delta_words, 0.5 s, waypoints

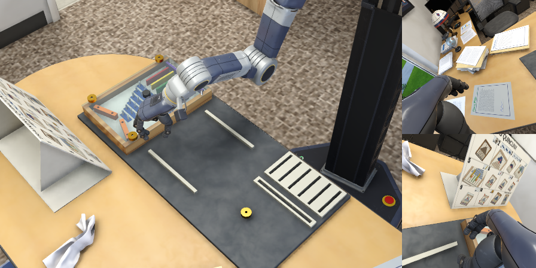R -167 1085 940, -1 100 0, -100 -1 5, 36, tips 15 21 124, 24 73 125, 6 72 125, -10 40 66, -21 39 60. L 497 776 638, 0 100 0, 58 0 82, 96, tips 15 12 123, 21 -106 124, 4 -106 125, -13 -107 122, -28 -104 102. Base. Camera 1189, -3 76 65, 100 4 0

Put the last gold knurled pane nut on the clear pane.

R right 107 near 93 ccw 40 open 1t500500500i500500500m500499501r500500499l500500500 L right 0 tipaway 0
